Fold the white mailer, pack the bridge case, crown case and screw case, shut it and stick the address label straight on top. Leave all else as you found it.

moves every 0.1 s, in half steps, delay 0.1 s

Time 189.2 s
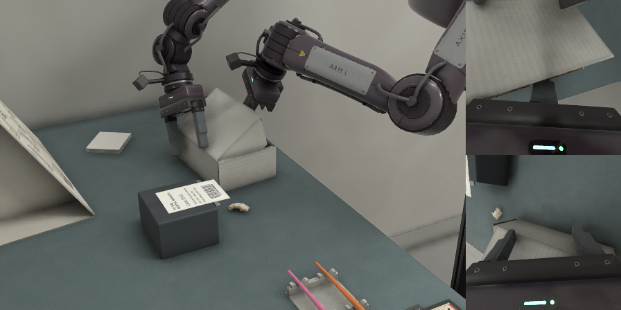C527 R474641532516586452439547564091e526542597 L501634552459588523482468593000e576594474

R506512505500500513500 L500500497500498503500
R506510505494504522500 L500498497502496506500
R508508507489506528500 L502498499503494510500
R506508505487504529500 L503498500502494513500
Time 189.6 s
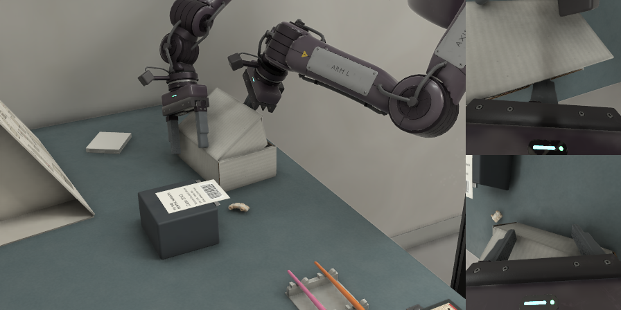C527 R474640532503584445434543562091e528542609 L501634553455586523481465592000e576593470

R505506504486504528500 L503498500501494512500
R505506504487506527500 L503498500501494512500
R505506504489506523500 L504498502503494510500
R507506502490504520500 L505496504503494510500
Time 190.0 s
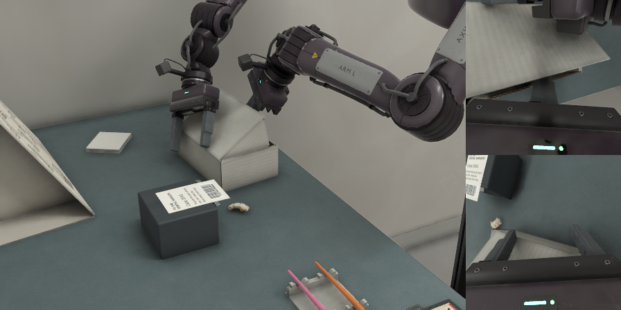C527 R473639533485576437430536561090e531544621 L502634553447582522480463591000e575591464

R506506501489502518500 L507494502502496509500
R506506501487502517500 L507496502502498506500
R506508501489502516500 L504496502
R506508501491502512500
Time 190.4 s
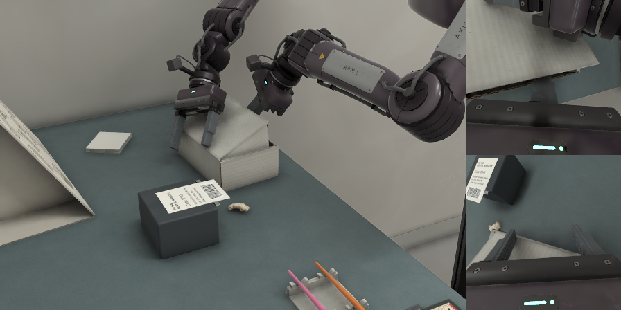C527 R473638533475570433426531559090e534547626 L503634554443580522479461590000e573589462

R507508502493502508500
R507510502
L500494500
hold
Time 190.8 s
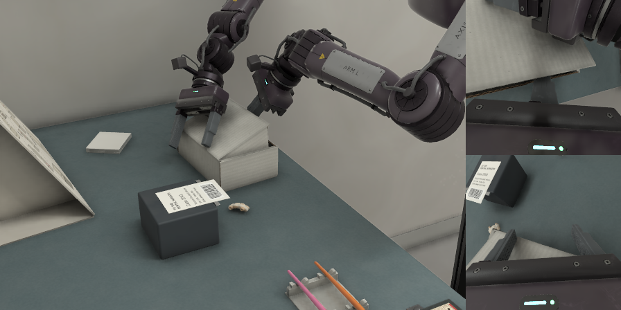C527 R473638533473568432425529559090e535547627 L503634554444580522480461590000e573589462

hold
R506510501497500500500
hold
hold
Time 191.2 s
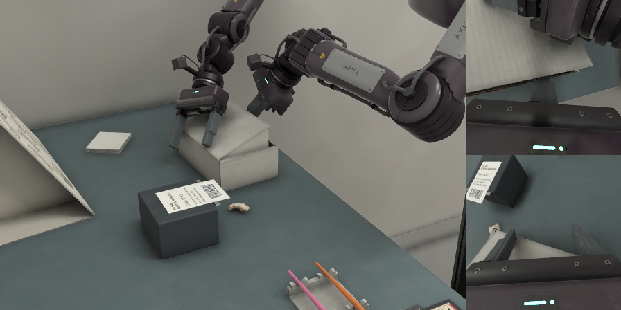C527 R473638533473567431425530559090e535547627 L503634554443580522480461590000e573589462

R506510501495500506500 L502498499
R506508501490500513500 L506498501
R507508502489502516500 L508498504
R507508502489502516500e512522509 L511496504
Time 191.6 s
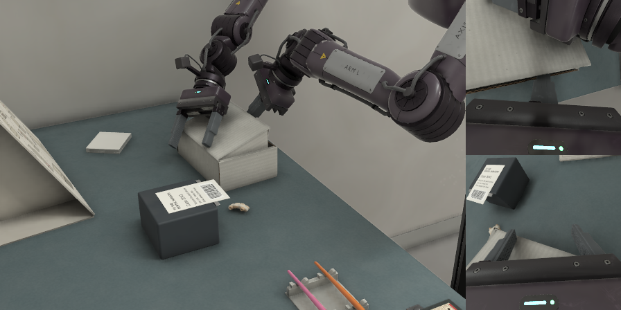C527 R473637533468563429423526558090e536549629 L505634554444580522479461590000e574589462

R507508502487500517500e509522506 L516494508
R507508502486500518500 L521494512
R507508502487500517500 L526490508
R505506504489502516500 L530482503
